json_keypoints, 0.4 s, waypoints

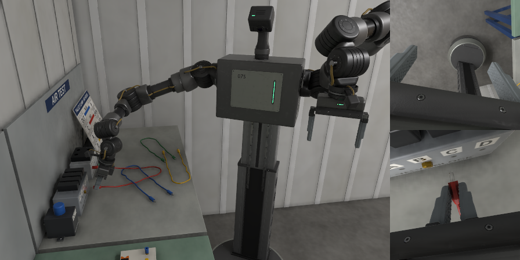R 485 -615 959, 20 -34 -92, -86 -52 1, 13. L 555 304 1372, 0 0 -100, 0 -100 0, 110. Base. Camera 1400 246 1710, -85 -36 -38, -38 92 0
{"right": {"points": [460.7, -573.5, 1068.7, 499.0, -606.1, 958.5, 470.5, -623.3, 958.7]}, "left": {"points": [555.1, 303.8, 1491.9, 555.0, 238.8, 1371.9, 555.0, 368.8, 1371.9]}, "base": [0.0, 0.0, 0.000]}

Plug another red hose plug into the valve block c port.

{"right": {"points": [464.6, -596.4, 1070.0, 498.2, -631.8, 959.9, 480.9, -642.3, 959.8]}, "left": {"points": [554.9, 304.1, 1491.9, 554.8, 239.1, 1372.0, 554.8, 369.1, 1371.9]}}
